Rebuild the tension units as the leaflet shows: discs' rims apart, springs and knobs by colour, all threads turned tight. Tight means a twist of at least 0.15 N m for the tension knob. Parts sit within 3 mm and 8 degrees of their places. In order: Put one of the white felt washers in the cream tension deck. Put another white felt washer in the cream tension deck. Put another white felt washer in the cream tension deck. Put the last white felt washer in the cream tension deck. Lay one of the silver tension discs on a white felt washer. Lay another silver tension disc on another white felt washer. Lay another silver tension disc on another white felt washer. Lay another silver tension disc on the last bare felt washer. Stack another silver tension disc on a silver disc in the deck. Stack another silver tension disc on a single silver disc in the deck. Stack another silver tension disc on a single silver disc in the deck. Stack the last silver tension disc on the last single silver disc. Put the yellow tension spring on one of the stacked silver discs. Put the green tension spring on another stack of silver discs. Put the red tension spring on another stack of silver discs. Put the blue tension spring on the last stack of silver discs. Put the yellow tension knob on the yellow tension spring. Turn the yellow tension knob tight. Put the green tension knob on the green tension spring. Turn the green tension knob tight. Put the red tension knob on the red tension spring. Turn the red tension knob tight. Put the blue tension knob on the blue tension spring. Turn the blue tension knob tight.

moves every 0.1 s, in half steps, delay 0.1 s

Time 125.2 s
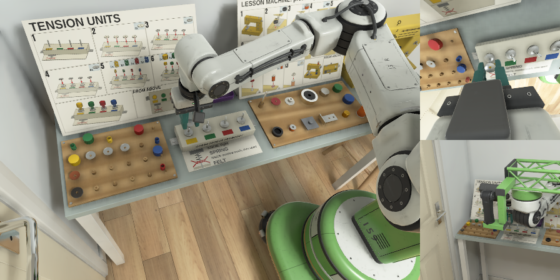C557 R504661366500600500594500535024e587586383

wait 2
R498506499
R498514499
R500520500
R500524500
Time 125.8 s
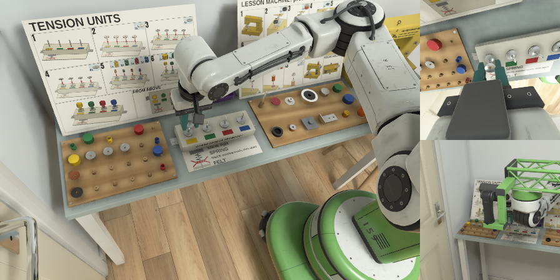C557 R504663366500600500594500535024e587588383

R500526500
R500524500
R500518500
R500514500500500500510
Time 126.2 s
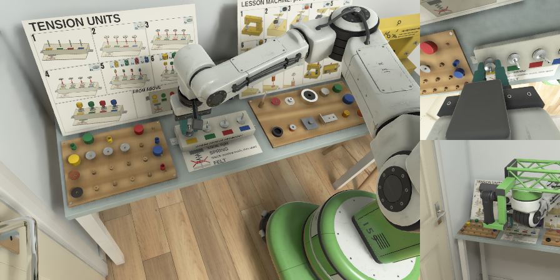C557 R504669366500600500594500535024e586592383

R500508500500500500508
hold
hold
hold
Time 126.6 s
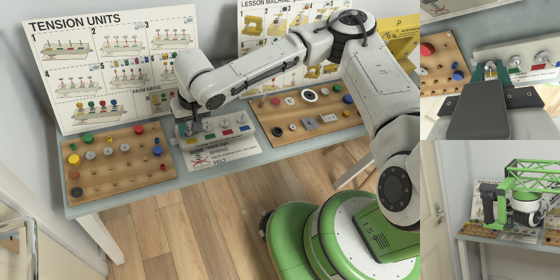C557 R504670366500600500594500535032e586592383

hold
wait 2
R500486500
R500470500
R496454499e499466502
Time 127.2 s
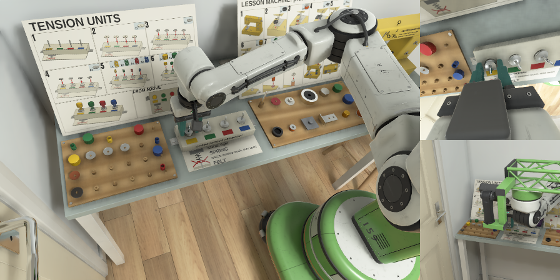C557 R504667366500600500594500535032e587591383

R486448496e490464501
R463462488e463478498
R438482481e437494494
R418498472e418502490
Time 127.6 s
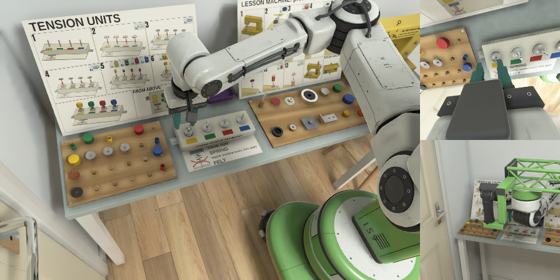C557 R496660364500600500594500535032e579586382

R408500469
R404504468
R404504468
R407512470e408512466
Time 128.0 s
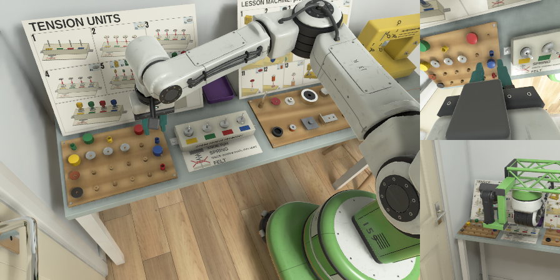C557 R476660357501600500594499535032e558588377

R413522472e414516463
R437538480e439524469
R463548488
R482538495
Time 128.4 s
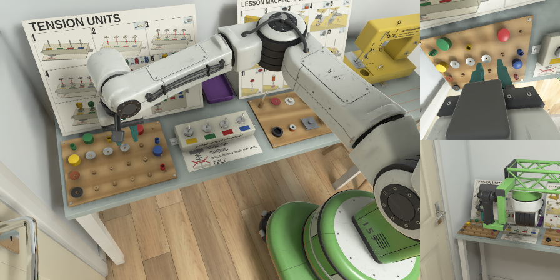C557 R462667352501600500594499535032e544593371

R495528497
R500512500
hold
hold
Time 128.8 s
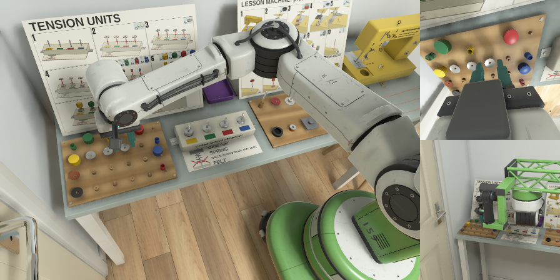C557 R461671352500600500594500535032e543595370

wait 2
R500510500
R500520500
R500522500
R500516500
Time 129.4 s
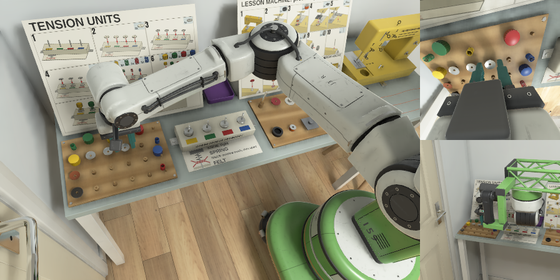C557 R461674352500600500594500535032e543597370

R500510500
hold
hold
R500500500502500501493
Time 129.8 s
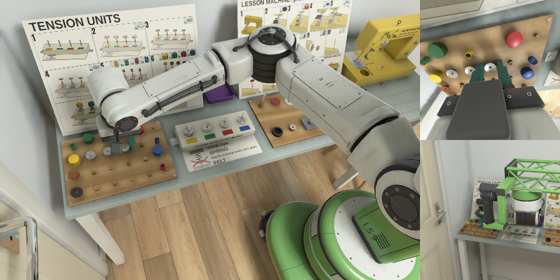C557 R461676352500600500594500535032e543598370

hold
R502498501500500500500
hold
hold
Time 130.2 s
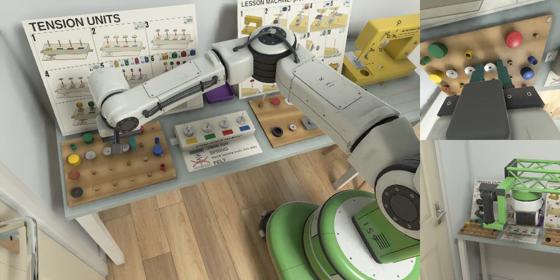C557 R461676352500600500594500535026e543598370

R500500500500500500494
hold
R500500500500500500494
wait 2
R501488498
R501472498e501480503
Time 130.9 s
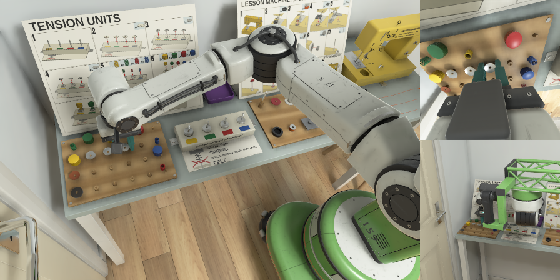C557 R461676352500600500594500535024e544598370

R506446502e509466508
R517430507e517458514
R541438515e540460523
R562454522e559466531
